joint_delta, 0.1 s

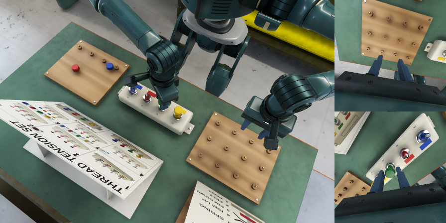R joints 103 5 -101 82 -76 82 -72, 450 49 97, 0 0 -100, -54 -84 0, 33. L joints 115 69 -108 111 -79 92 -138, 406 329 129, -1 0 -100, 1 -100 0, 42. Torso joints 360. Base. Camera 734 225 706, -38 -21 -90, -53 85 3

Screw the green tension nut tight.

R483502521498481519219500 B500500500
